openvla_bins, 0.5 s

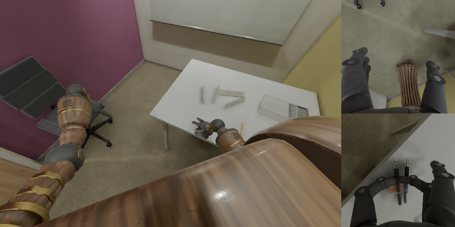R 213 123 959, -19 24 95, -41 -90 14, 4, tips 0 -13 129, 23 77 145, 0 9 130, -23 88 141. L -441 40 816, 0 60 80, 94 -27 20, 126, tips 0 76 145, 23 -74 147, 0 -74 147, -23 -74 147. Camera 855, 0 -60 -80

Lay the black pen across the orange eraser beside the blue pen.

128 128 127 128 128 128 0 128 127 129 128 128 128 128 130 129 128 128 128 127 129 127 128 128 128 255 128 128 128 128 128 128 128 128 128 128 128 128
